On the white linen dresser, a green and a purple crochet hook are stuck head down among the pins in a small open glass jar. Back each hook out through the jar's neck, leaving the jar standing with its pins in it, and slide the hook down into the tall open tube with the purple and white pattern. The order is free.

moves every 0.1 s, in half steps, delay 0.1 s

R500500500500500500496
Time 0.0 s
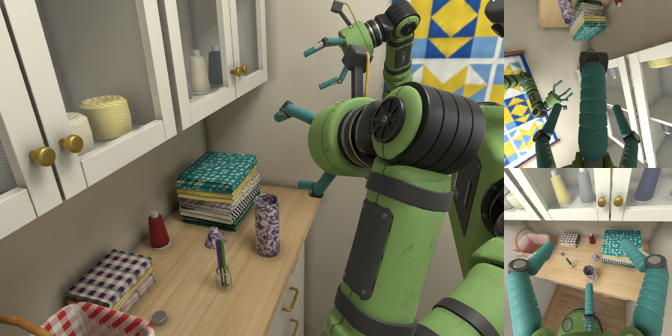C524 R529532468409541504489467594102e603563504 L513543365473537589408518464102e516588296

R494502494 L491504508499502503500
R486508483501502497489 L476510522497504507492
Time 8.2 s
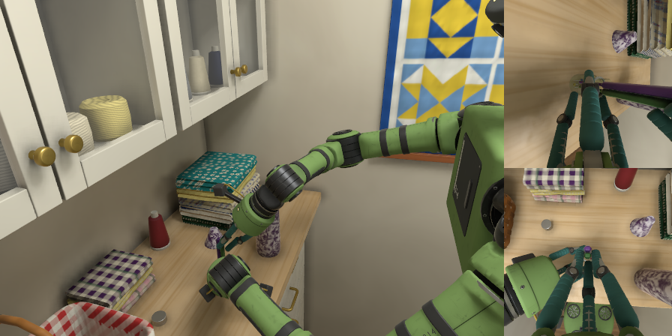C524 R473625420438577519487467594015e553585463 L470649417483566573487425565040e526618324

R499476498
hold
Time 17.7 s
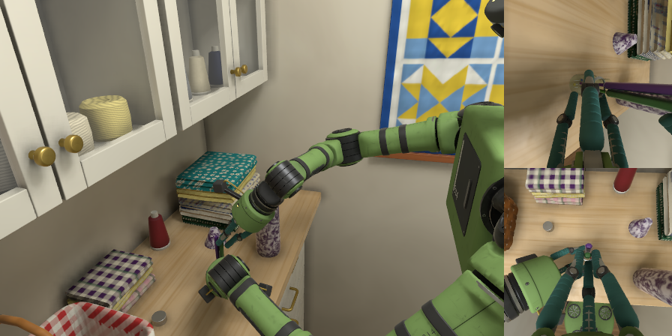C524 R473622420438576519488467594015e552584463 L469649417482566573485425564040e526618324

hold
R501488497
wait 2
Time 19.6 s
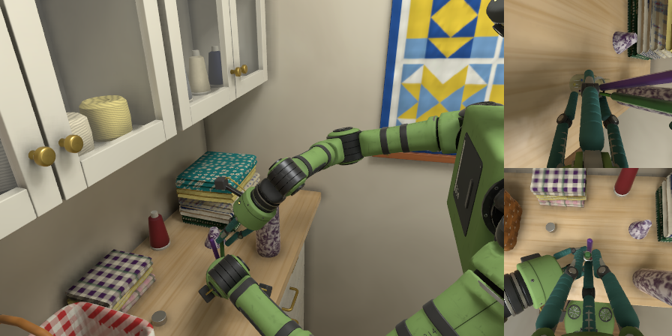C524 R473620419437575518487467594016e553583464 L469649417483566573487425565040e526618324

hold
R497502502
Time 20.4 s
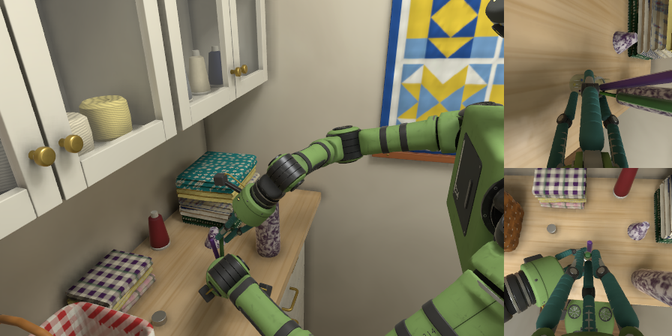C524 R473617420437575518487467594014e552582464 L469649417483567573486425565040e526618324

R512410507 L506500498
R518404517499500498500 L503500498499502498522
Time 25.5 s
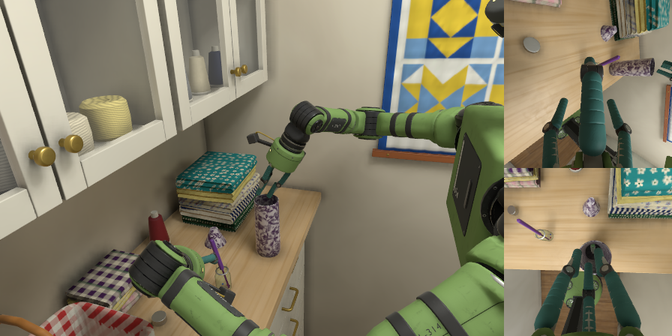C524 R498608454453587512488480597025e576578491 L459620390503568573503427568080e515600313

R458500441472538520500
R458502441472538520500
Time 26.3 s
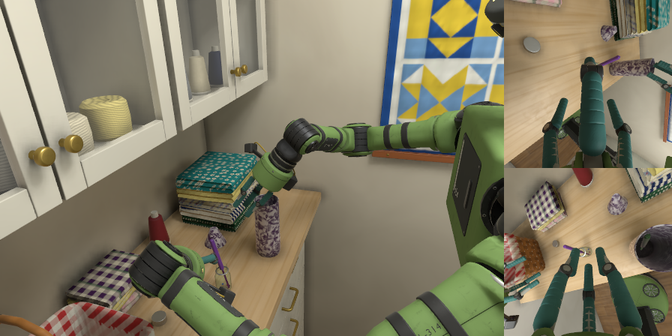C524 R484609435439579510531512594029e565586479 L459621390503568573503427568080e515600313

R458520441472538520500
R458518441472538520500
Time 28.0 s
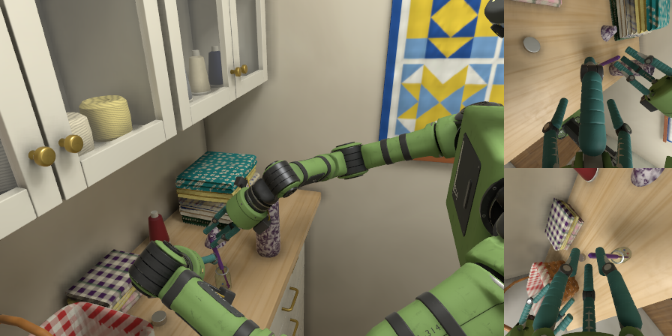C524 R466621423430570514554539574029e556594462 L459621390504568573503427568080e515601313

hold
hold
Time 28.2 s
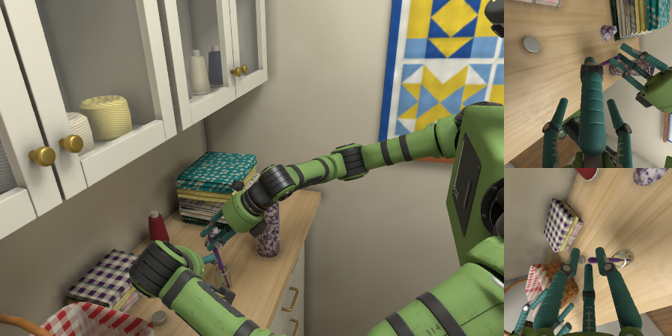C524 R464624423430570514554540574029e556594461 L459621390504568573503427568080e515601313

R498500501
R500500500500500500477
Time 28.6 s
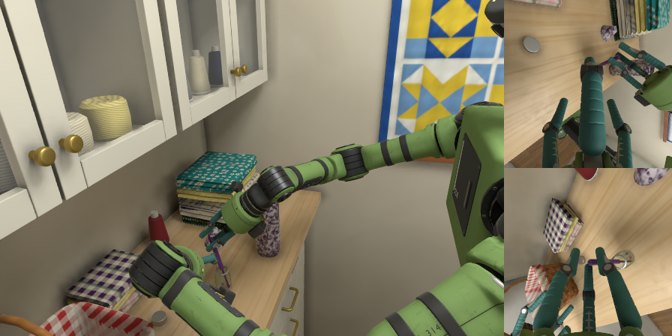C524 R464624423430570514554540574027e556594461 L459621390504568573503427568080e515601313

hold
hold
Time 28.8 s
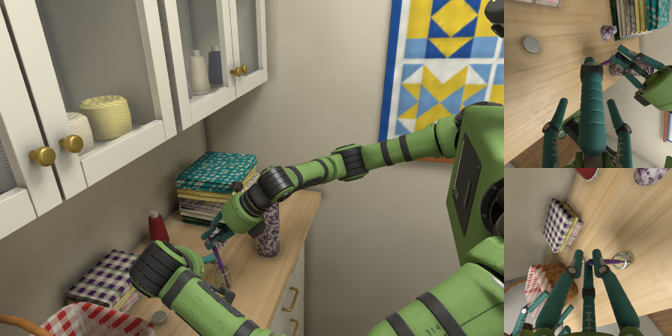C524 R464624423430570514554540574017e556594461 L459621390504568573503427568080e515601313

hold
R494478502
R490454504
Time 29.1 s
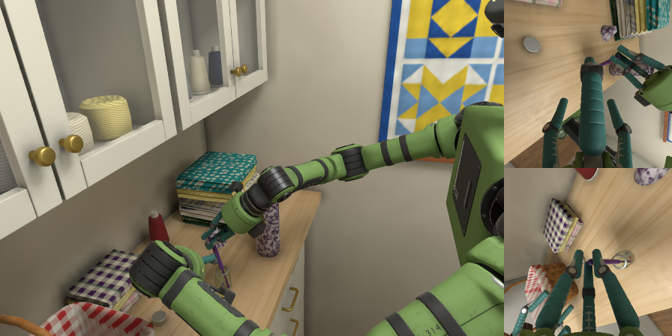C524 R464624423430570514554540574017e556594461 L459621390504568573503427568080e515601313

R487430506
R485420507
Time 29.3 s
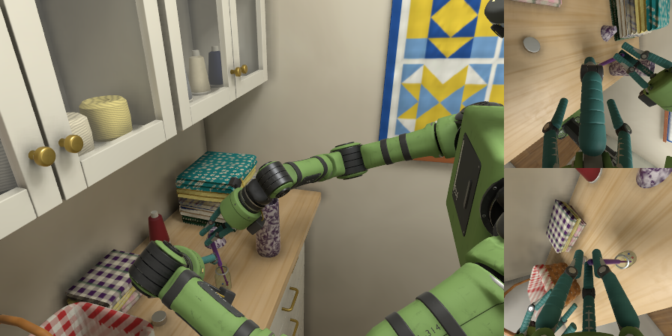C524 R463620423430570514554540574017e555593461 L459621390504568573503427568080e515601313

R483412506
R487410509
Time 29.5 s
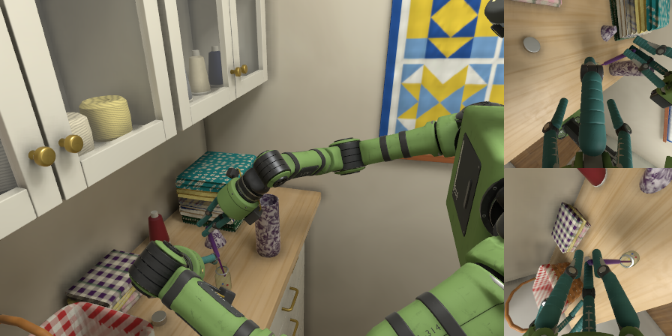C524 R462614424430570514554540574017e554590461 L459621390504568573503427568080e515601313

R502406518501500502500
R523404533503500505500
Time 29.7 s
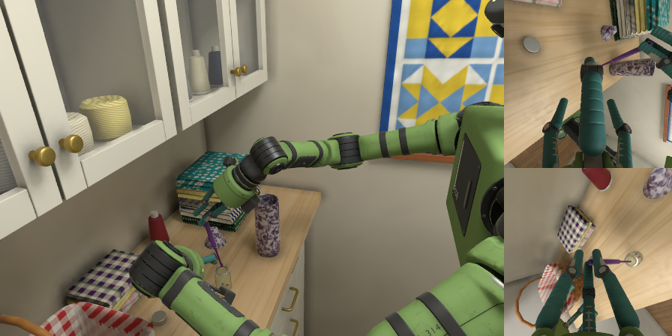C524 R460606425430570514554540574017e552586461 L459621390504568573503427568080e515601313

R548404550505500511500
R571408563507500515500
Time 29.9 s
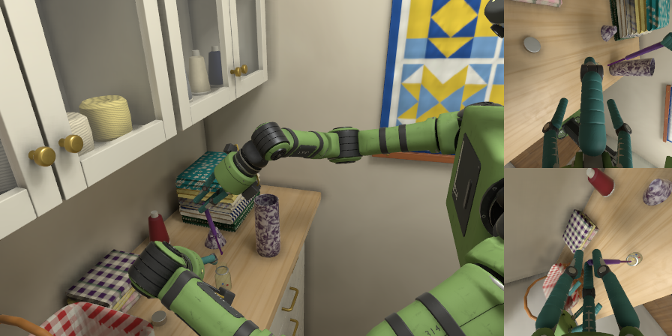C524 R462598427429568515553540575017e552582462 L459621390504568573503427568080e515601313

R587412573506500517500
R593414576508500516500
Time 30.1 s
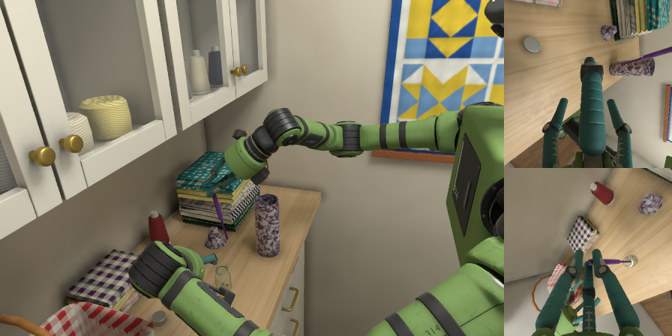C524 R468591432426565516551541575017e554581468 L459621390504568573503427568080e515601313

R596420576508502516500
R596428576507502515500e576480585
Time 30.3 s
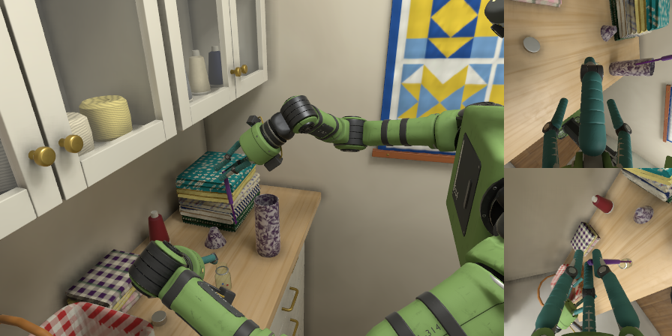C524 R476584438422561517549542576017e559580475 L459621390504568573503427568080e515601313

R596452579507502515500
R594476580506500513500
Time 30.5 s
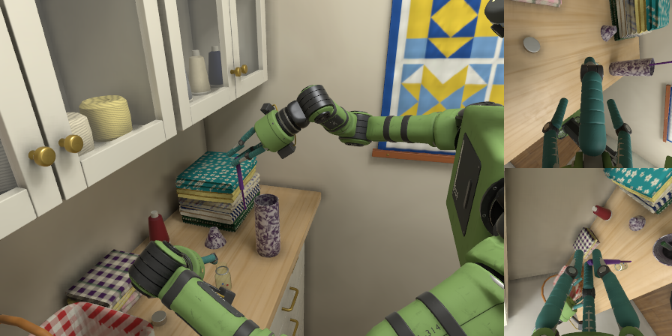C524 R484578444420557518548543577017e565578482 L459620390504568573503427568080e515601313

R585498574505500511500
R570508562505500508500
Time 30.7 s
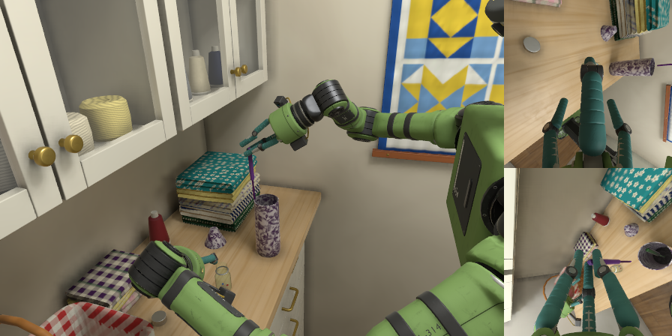C524 R491576451418553519546543578017e572578489 L459621390504568573503427568080e515601313

R546508539
hold
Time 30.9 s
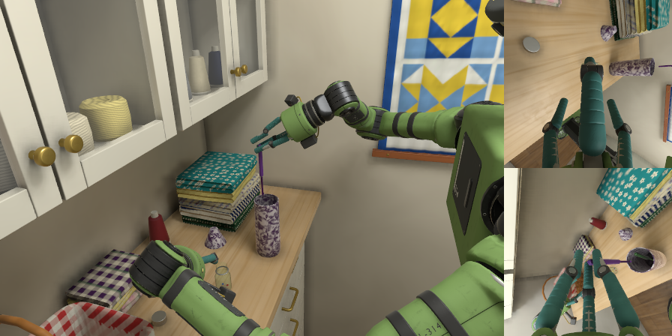C524 R497576456416551520545543578017e580579494 L459620390504568573503427568080e515601313

hold
hold
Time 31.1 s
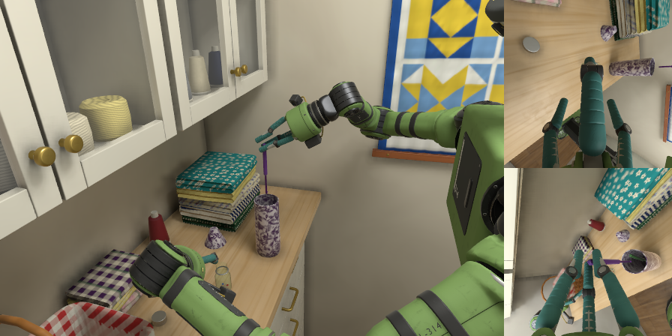C524 R499577457416550520545543578017e584579496 L459620390504568573503427568080e515601313

hold
hold
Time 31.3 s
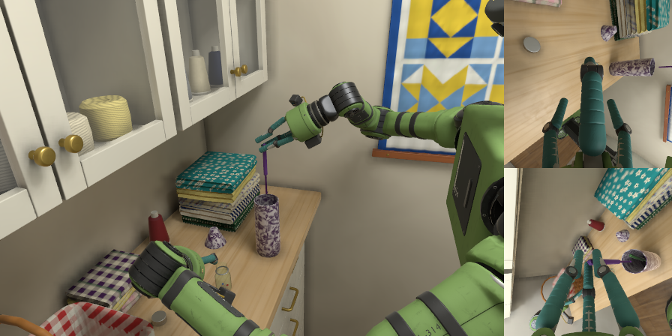C524 R499577457416551520545543578017e584579496 L459621390504568573503427568080e515601313

R499520503499500498500
R496544500498500497500
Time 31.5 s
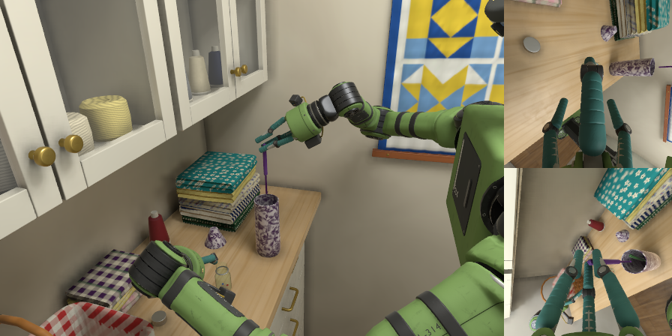C524 R499577457416551521545543578017e584579496 L459621390504568573503427568080e515601313

R493574500497500495500
R492594498497500492500
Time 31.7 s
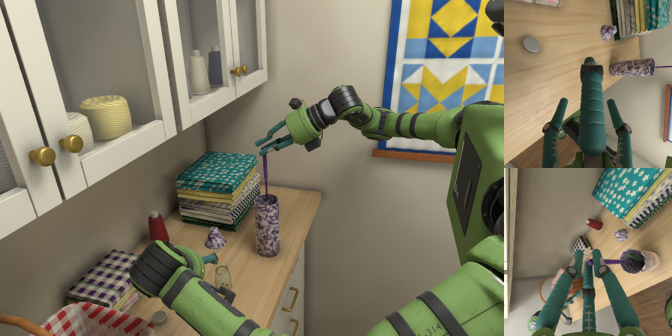C524 R499581457417552520546543578017e585580496 L459621390503568573503427568080e515601313

R491606501497500492500
R492612503499500491500e521540496
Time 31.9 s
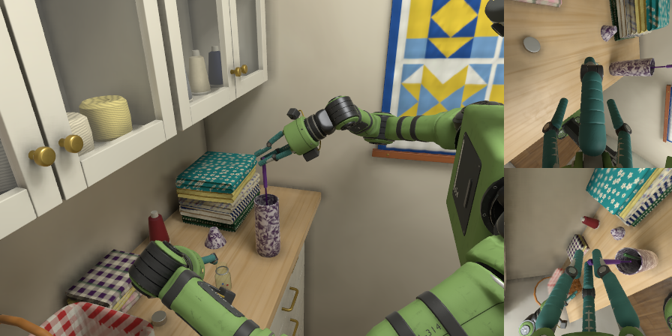C524 R498588457418554520546542578017e586584495 L459621390504568573503427568080e515601313

R492612503499500491500
R492608503499500491500
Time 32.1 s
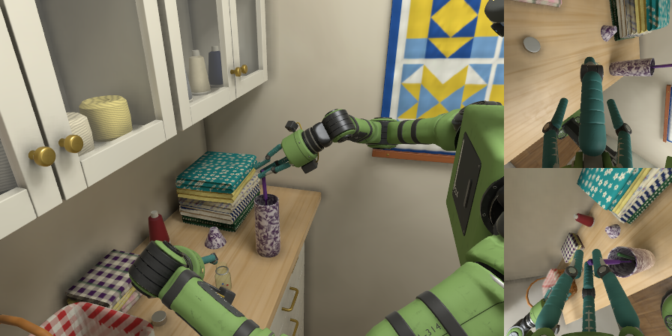C524 R497598458419556520548542578017e588587495 L459621390504568573503427568080e515601313

R494594502
R497578502498500497500
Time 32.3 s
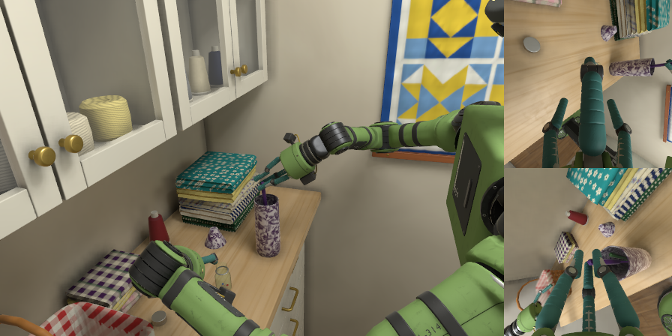C524 R496606458421558520548541577017e589590494 L459621390504568573503427568080e515601313

R500560500
R500546500
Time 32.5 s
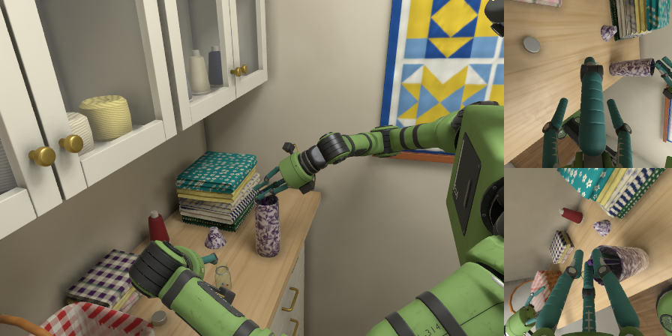C524 R496612458421558519549541577017e591593494 L459621390504568573503427568080e515601313

R502530499
R500516500500500500510
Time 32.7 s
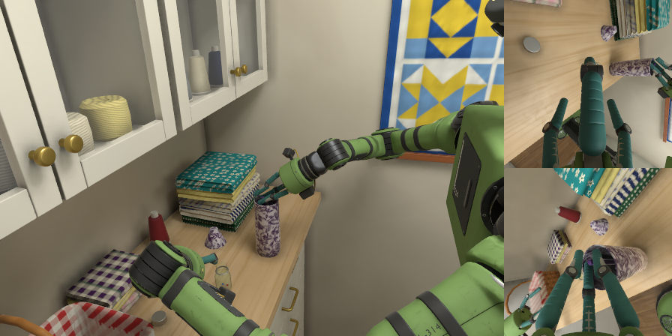C524 R496616458421558519549541577017e592595493 L459621390503568573503427568080e515601313

R500506500500500500505
hold
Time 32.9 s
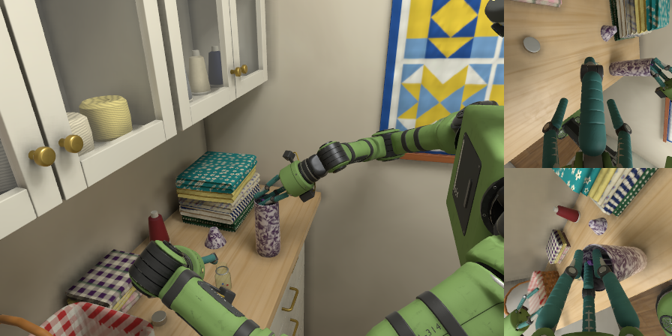C524 R496617458421559519549541577022e592596493 L459621390503568573503427568080e515601313

hold
hold
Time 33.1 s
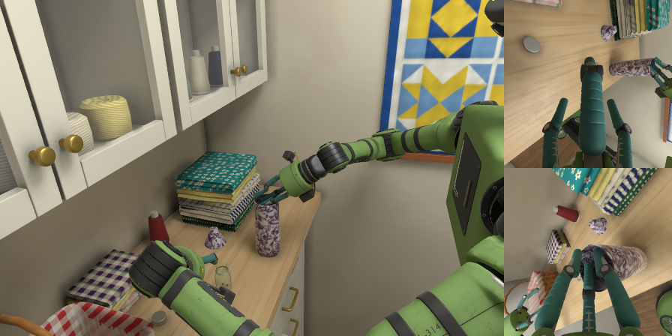C524 R496618458421559519549541577022e592596493 L459621390504568573503427568080e515601313

hold
hold
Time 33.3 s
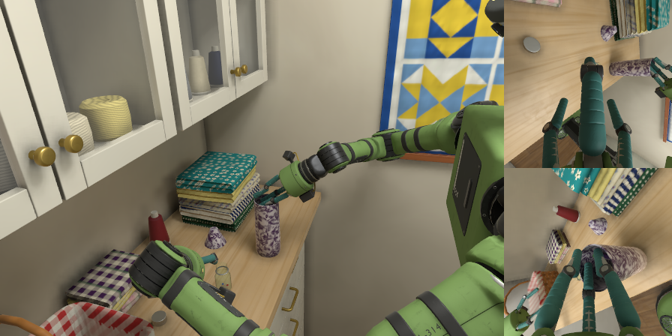C524 R496618458421559519549541577022e592596493 L459621390504568573503427568080e515601313

hold
R506482498
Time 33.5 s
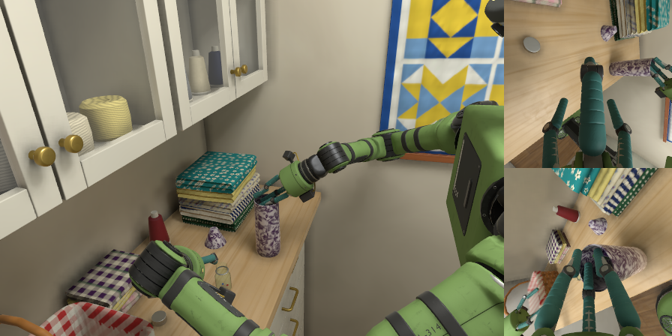C524 R496618458421559519549541577022e592596493 L459621390504568573503427568080e515601313

R511462498500500500504
R518440495e493470512
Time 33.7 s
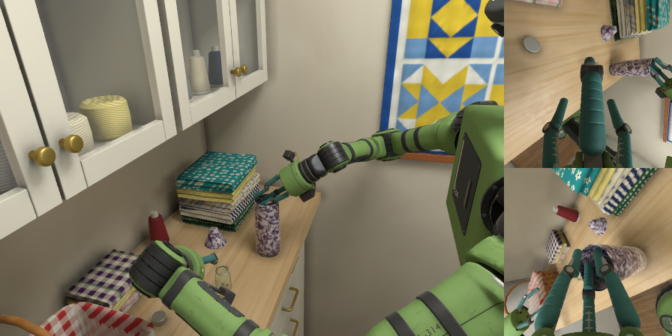C524 R496616458421559519549541577022e592596493 L459621390504568573503427568080e515601313

R526428493501500497523
R541418490500500496500
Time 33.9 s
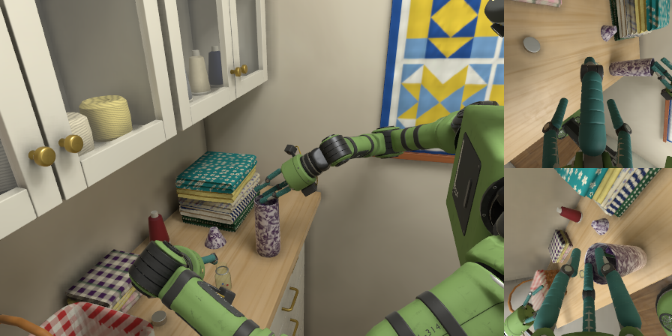C524 R498611458421559519549541577029e592594494 L459621390504568573503427568080e515601313

R554412487498500494532
R564410485499500491500
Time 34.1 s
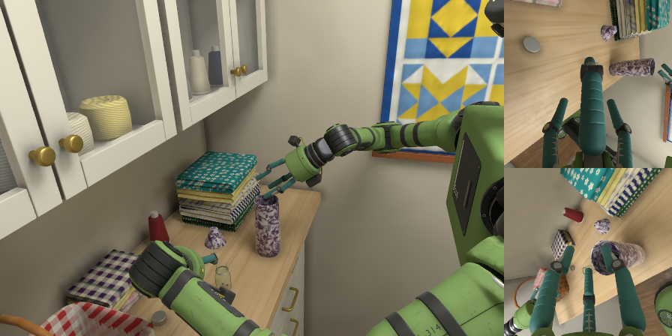C524 R501605457422560519549540577051e591591495 L459621390504568573503427568080e515601313

R566410484499500491521
R558422487499500491500
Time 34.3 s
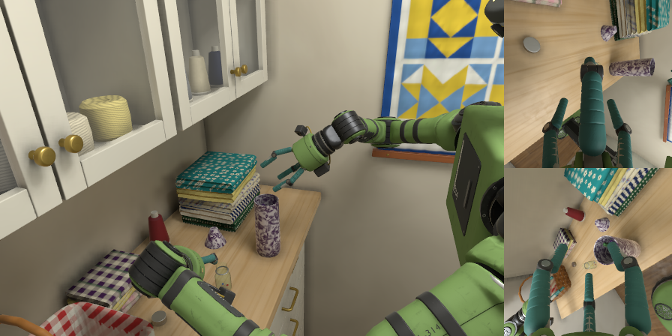C524 R506597455423561519550540577072e591587496 L459621390504568573503427568080e515601313

R546440490
R527464494
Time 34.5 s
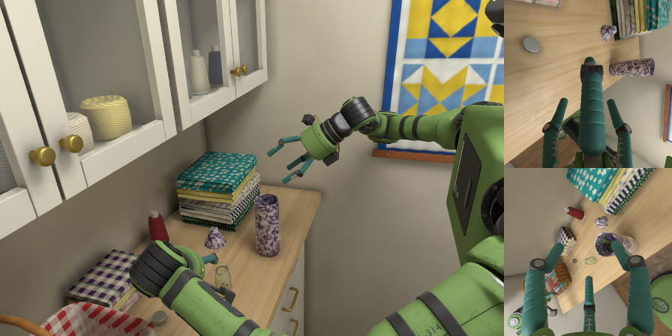C524 R511591454424563518551539577079e590584497 L459620390504568573503427568080e515601313

hold
R504494500499500498500
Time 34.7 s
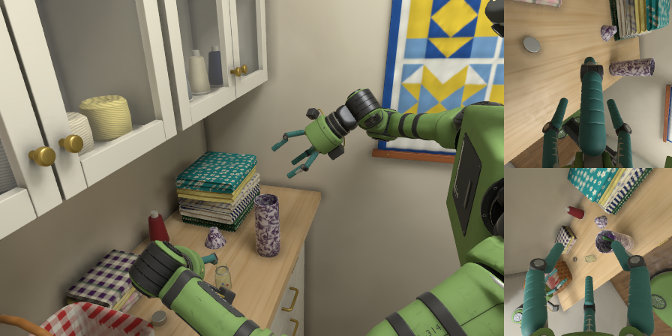C524 R514588454425564518551538577079e589581497 L459621390504568573503427568080e515601313

hold
hold
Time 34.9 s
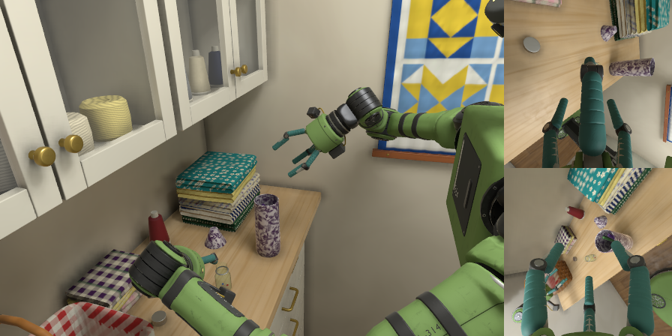C524 R514587454425564518551538577079e589581497 L459621390504568573503427568080e515601313

hold
hold
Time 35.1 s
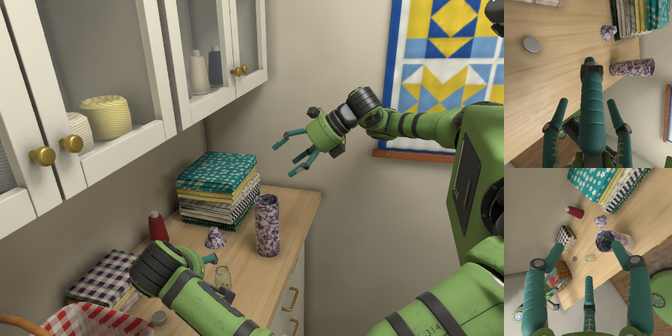C524 R514587454425564518551538577079e589581497 L459621390504568573503427568080e515601313

hold
hold
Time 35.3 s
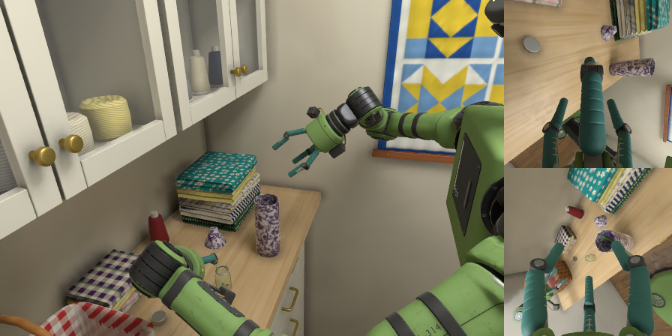C524 R514587454425564518551538577079e589581497 L459621390504568573503427568080e515601313

hold
hold
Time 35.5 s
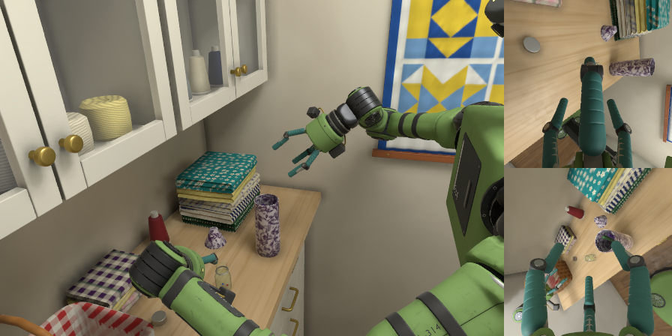C524 R514587454425564518551538577079e589581497 L459621390504568573503427568080e515601313

hold
hold
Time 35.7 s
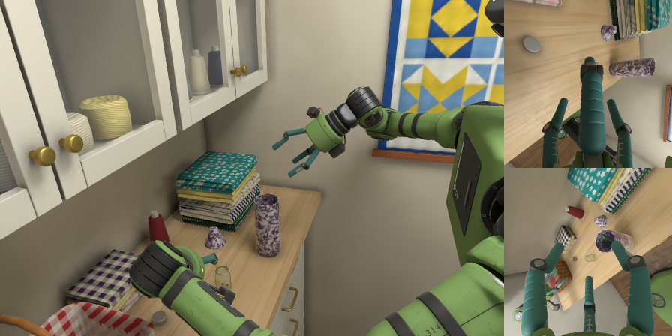C524 R514587454425564518551538577079e589581497 L459621390504568573503427568080e515601313

done
